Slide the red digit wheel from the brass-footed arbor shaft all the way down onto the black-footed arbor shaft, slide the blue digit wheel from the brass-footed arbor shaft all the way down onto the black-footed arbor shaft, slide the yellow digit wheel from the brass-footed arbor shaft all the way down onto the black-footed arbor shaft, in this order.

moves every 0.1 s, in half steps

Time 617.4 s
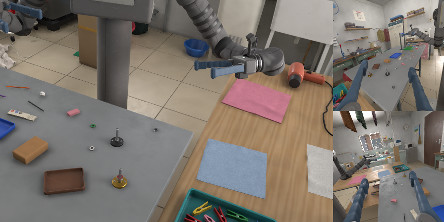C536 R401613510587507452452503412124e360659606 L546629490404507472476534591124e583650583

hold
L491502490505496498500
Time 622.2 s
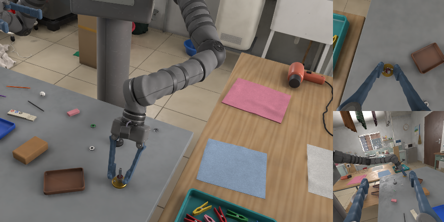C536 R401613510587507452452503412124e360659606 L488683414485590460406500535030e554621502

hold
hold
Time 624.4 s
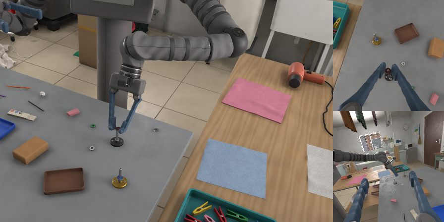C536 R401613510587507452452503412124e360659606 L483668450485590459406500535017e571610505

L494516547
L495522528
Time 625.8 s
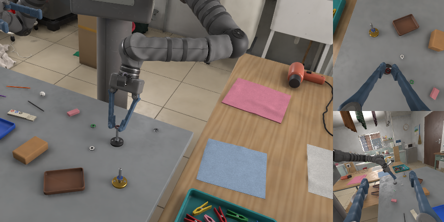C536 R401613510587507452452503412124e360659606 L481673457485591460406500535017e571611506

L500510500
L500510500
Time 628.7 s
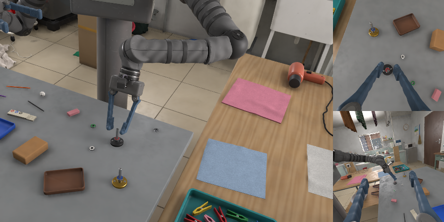C536 R401613510587507452452503412124e360659606 L482673457485590460406500535030e571611507

L509462428
L512474404
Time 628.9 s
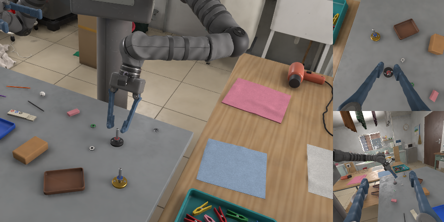C536 R401613510587507452452503412124e360659606 L482670454485590460406500535030e571609505

L515484387
L518492378
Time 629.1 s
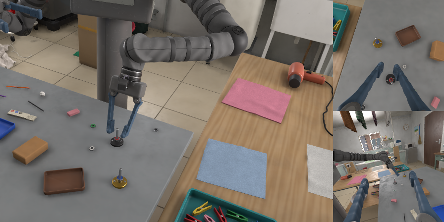C536 R401613510587507452452503413124e360659606 L483668443485591460406500535030e569608504

L519498376
L517504382
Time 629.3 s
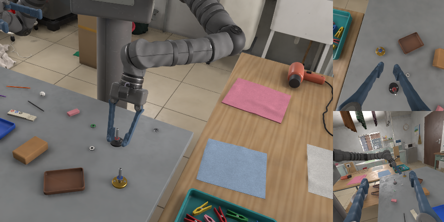C536 R401613510587507452452503413124e360659606 L485667433485591461406500535030e566607502

L515508396
L513512413
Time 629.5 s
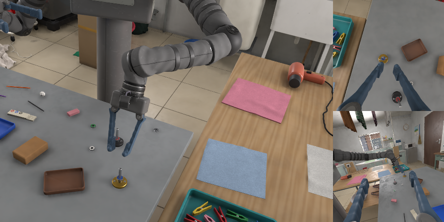C536 R401613510587507452452503413124e360659606 L486668424485591461406500535030e563607500

L511514435
L508518454
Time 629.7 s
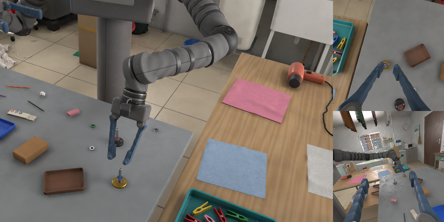C536 R401613510587507452452503413124e360659606 L487669418485591461406500535030e560607499

L505530472
L501544486
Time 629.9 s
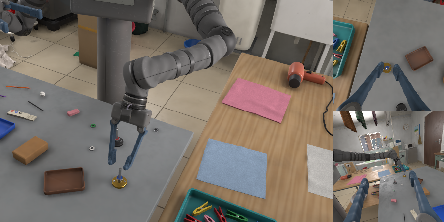C536 R401613510587507452452503413124e360659606 L488670415485591461406500535030e558608498

L500556496
L500562500
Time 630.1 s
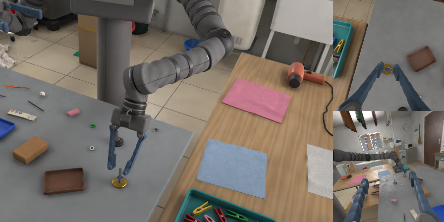C536 R401613510587507452452503412124e360659606 L488675414485591460406500535030e557610498

L502556501
L502546501
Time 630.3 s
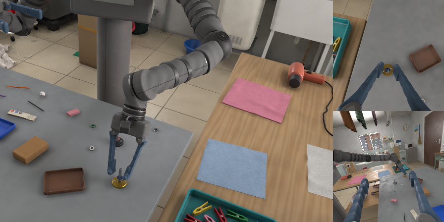C536 R401613510587507452452503412124e360659606 L488680414485591460406500535030e556613499

L500530500
L500518500
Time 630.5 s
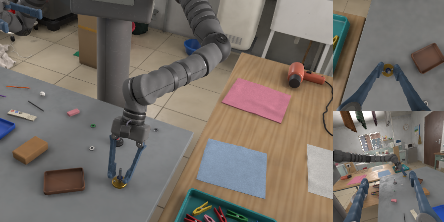C536 R401613510587507452452503412124e360659606 L488683414485591460406500535030e556614499

hold
hold
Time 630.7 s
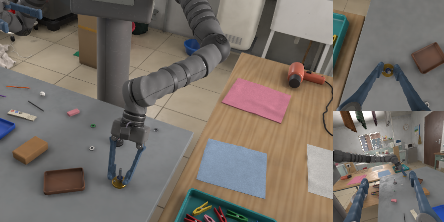C536 R401613510587507452452503412124e360659606 L488684414485591460406500535030e556615500

hold
L500500500500500500470
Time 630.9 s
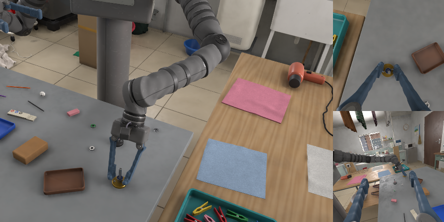C536 R401613510587507452452503412124e360659606 L488684414485590460406500535030e556615500

hold
hold
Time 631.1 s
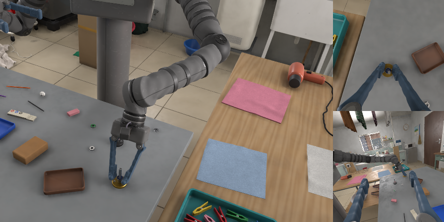C536 R401613510587507452452503412124e360659606 L488684414485590460406500535023e556615500

hold
hold
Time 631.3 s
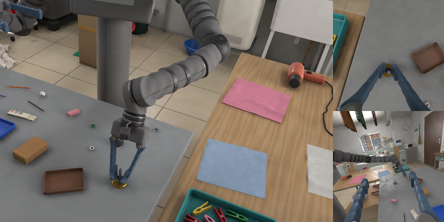C536 R401613510587507452452503412124e360659606 L488684414485590460406500535017e556615500

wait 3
L500494500
L500484500
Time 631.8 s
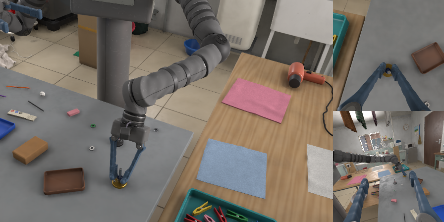C536 R401613510587507452452503412124e360659606 L488684414485590460406500535017e556615500

L500468500
L500454500
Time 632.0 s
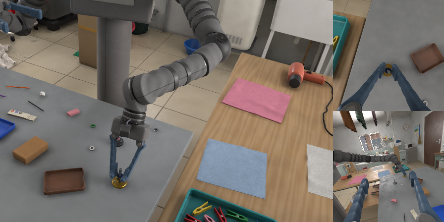C536 R401613510587507452452503412124e360659606 L488681414485590460406500535017e556614499

L500442500
L499434504
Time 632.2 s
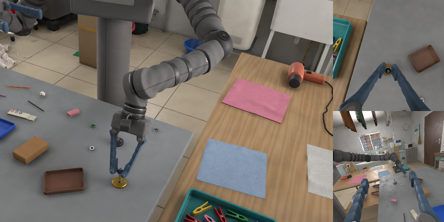C536 R401613510587507452452503412124e360659606 L488676414485590460406500535017e557611499

L496440520
L494454543
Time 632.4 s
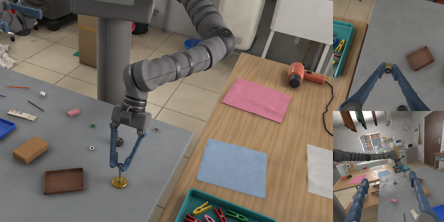C536 R401613510587507452452503412124e360659606 L488671416485590460406500535017e558609498

L491468572
L488478594
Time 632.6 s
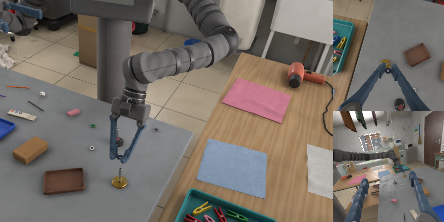C536 R401613510587507452452503412124e360659606 L487669420485590460406500535017e561607499

L484486612
L484494623
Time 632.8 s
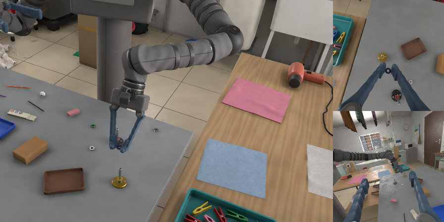C536 R401613510587507452452503412124e360659606 L485667431485590459406500535017e565607501

L483500624
L482506620
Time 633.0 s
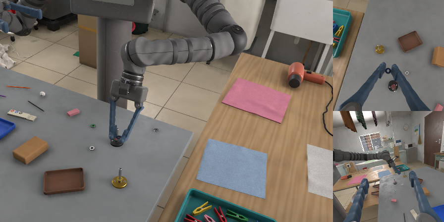C536 R401613510587507452452503412124e360659606 L484667441485590459406500535017e568607503

L484510606
L487512587
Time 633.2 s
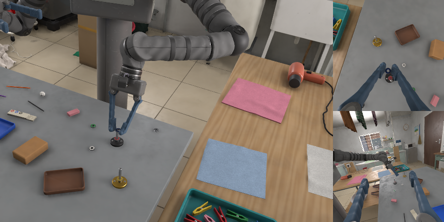C536 R401613510587507452452503412124e360659606 L483668449485590459406500535017e570608505

L490516567
L493518549
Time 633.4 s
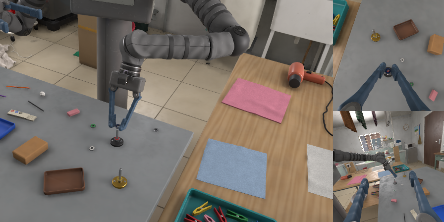C536 R401613510587507452452503412124e360659606 L482669455485590460406500535017e571609505

L495522528
L497524514
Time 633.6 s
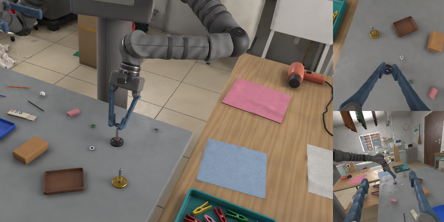C536 R401613510587507452452503412124e360659606 L482671457485590460406500535017e571610506

L499520504
hold
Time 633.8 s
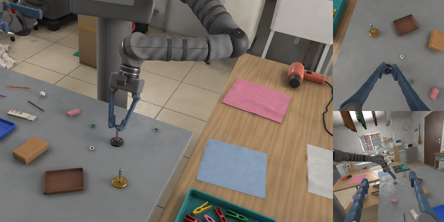C536 R401613510587507452452503412124e360659606 L481673457485591460406500535017e571611506

L500504500
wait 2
L500502500
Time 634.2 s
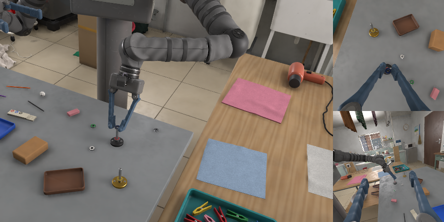C536 R401613510587507452452503412124e360659606 L481673457485590460406500535017e571611506

L500506500
L500508500
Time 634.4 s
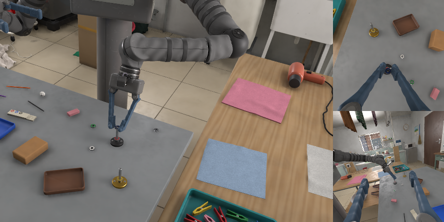C536 R401613510587507452452503412124e360659606 L481673457485590460406500535017e571611506

L500510500
L500510500
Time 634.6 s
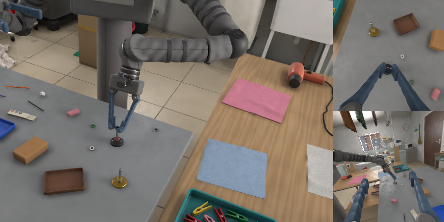C536 R401613510587507452452503412124e360659606 L481674457485591460406500535017e571612507

L500512500
L500518500
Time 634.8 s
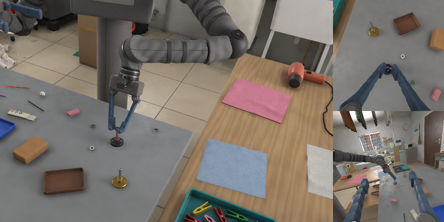C536 R401613510587507452452503412124e360659606 L481675457485591460406500535017e571612507

L500524500
L500530500
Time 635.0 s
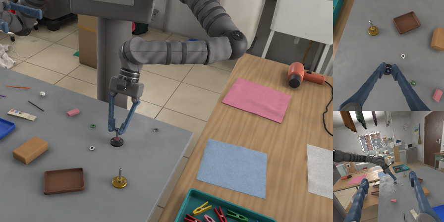C536 R401613510587507452452503412124e360659606 L481677457485591460406500535017e571613507

L500534500
L500534500
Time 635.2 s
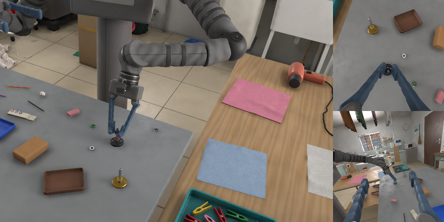C536 R401613510587507452452503412124e360659606 L481679457485591460406500535017e571614508

L500532500
L500524500
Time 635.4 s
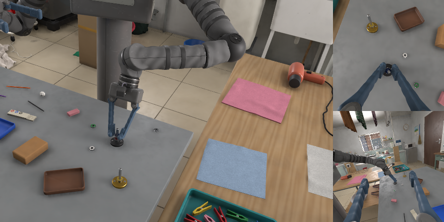C536 R401613510587507452452503412124e360659606 L481682457485591460406500535017e570616508

L500518500
L500510500
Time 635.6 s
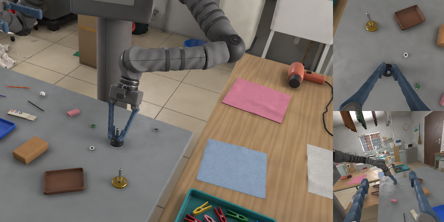C536 R401613510587507452452503412124e360659606 L481684457485591460406500535017e570617508

hold
hold
L500504500500500500513
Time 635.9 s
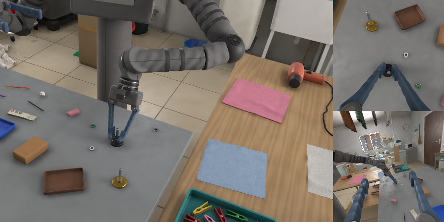C536 R401613510587507452452503412124e360659606 L481684457485590460406500535017e570617509

hold
hold
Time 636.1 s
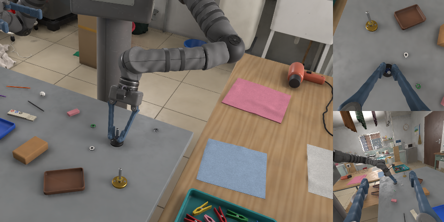C536 R401613510587507452452503412124e360659606 L481684457485590460406500535021e570617509

hold
L500500500
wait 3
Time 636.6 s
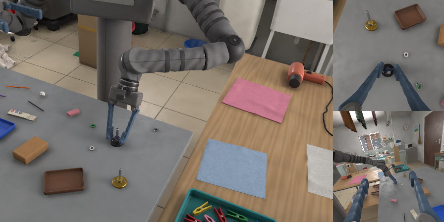C536 R401613510587507452452503412124e360659606 L481685457485590460406500535030e570617509

L500482500
L500462500
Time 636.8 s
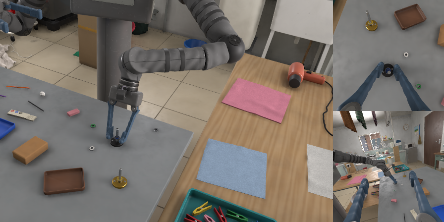C536 R401613510587507452452503412124e360659606 L481684457485590460406500535030e570617509

L500434500
L501418496
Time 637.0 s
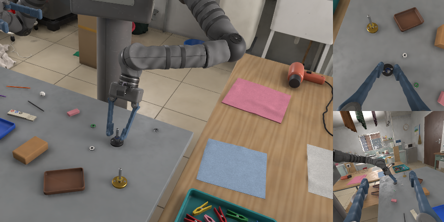C536 R401613510587507452452503412124e360659606 L481680457485590460406500535030e571615508

L504426480
L506444457
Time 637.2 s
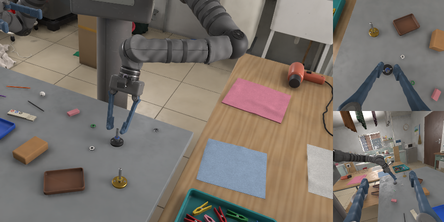C536 R401613510587507452452503412124e360659606 L482674457485590460406500535030e571611507

L509464428
L512476406
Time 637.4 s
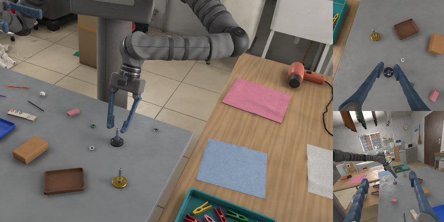C536 R401613510587507452452503412124e360659606 L482670454485590460406500535030e571609505

L515484387
L518492378
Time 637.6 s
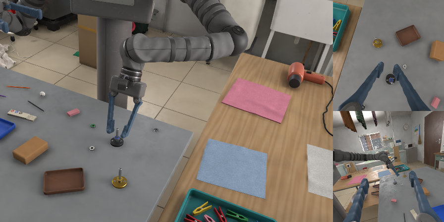C536 R401613510587507452452503413124e360659606 L483668443485591460406500535030e569608504

L519496376
L517502382
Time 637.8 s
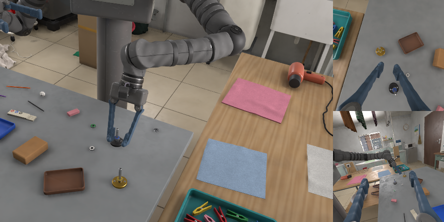C536 R401613510587507452452503413124e360659606 L485667433485591461406500535030e566607502

L515508396
L513512413
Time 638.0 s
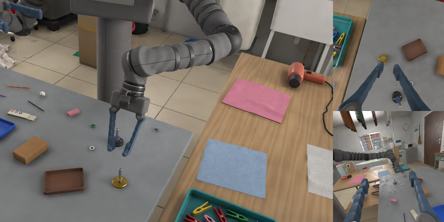C536 R401613510587507452452503413124e360659606 L486668424485591461406500535030e563607500

L511514435
L508518452
